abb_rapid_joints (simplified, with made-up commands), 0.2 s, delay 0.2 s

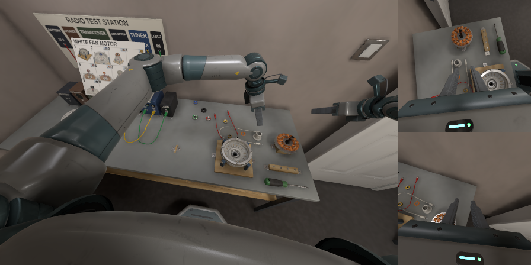R joints 110 79 -120 114 -113 42 35, 645 -470 230, 65 12 -75, 18 -98 0, 37. L joints 86 3 -88 86 -91 68 -10, 577 -204 202, -1 -40 -92, -100 3 0, 37. Torso joints 750. Base. Camera 128 8 666, 58 9 -81, 15 -99 0
T_ROB_R: MoveAbsJ [110.0,79.2,-119.5,113.6,-113.3,42.3,34.9], v10, fine, tool0;
T_ROB_R: g_MoveTo 37.2;
T_ROB_L: MoveAbsJ [85.7,3.3,-87.8,86.0,-91.0,68.1,-9.7], v10, fine, tool0;
T_ROB_L: g_MoveTo 37.2;
Set_torso [750.3];
Set_base [0.0,0.0,0.0];

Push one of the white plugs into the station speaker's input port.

T_ROB_L: MoveAbsJ [84.1,3.0,-88.7,85.5,-92.6,66.9,-9.9], v60, fine, tool0;
